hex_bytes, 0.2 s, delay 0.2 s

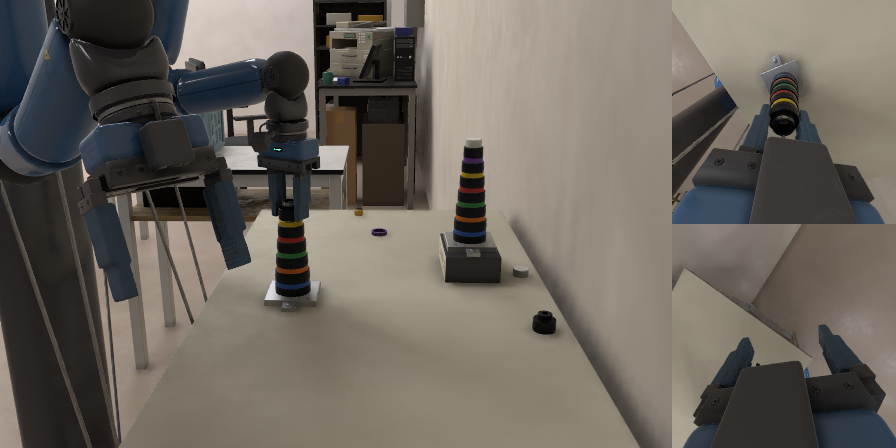R -130 203 533, 28 91 -32, -75 0 -66, 94. L -82 322 1116, 0 100 0, 82 0 -58, 39. Base. Camera 480, 0 30 95, 100 1 0

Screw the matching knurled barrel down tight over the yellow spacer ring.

80080080080080080000080B800801800803D6DAC9800800800
